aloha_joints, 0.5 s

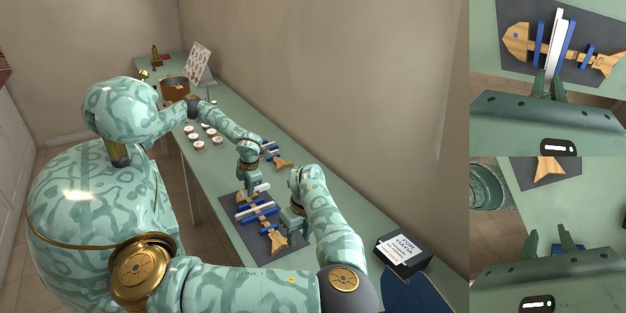R joints 108 39 -100 109 -114 101 -53, 443 -159 195, 0 1 -100, 100 1 0, 40. L joints 99 36 -102 108 -120 96 44, 440 142 128, 0 1 -100, 0 -100 -1, 13. Torso joints 361. Base. Camera 97 -550 829, 32 76 -57, 91 -41 -3
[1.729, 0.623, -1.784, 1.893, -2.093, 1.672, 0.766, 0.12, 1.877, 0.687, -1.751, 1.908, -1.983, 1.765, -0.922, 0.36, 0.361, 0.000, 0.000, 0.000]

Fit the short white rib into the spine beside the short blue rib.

[1.573, 0.395, -1.799, 1.733, -2.181, 1.582, 0.902, 0.00, 1.876, 0.687, -1.750, 1.909, -1.982, 1.765, -0.921, 0.36, 0.361, 0.000, 0.000, 0.000]
